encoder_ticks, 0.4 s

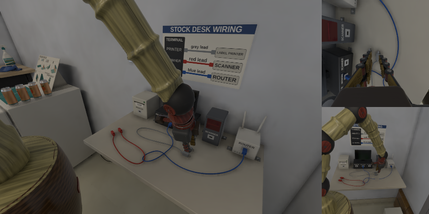R joints 24 16 30 100 52 26 -20, 619 -155 86, 39 21 -90, -67 -60 -43, 20. Torso joints 233. Base. Camera 312 -476 483, 43 77 -47, 87 -49 1
2321,2233,2386,3182,2640,2347,1820,20,233,0,0,2048

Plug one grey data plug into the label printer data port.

2318,2198,2463,3197,2814,2328,1778,20,233,0,0,2048
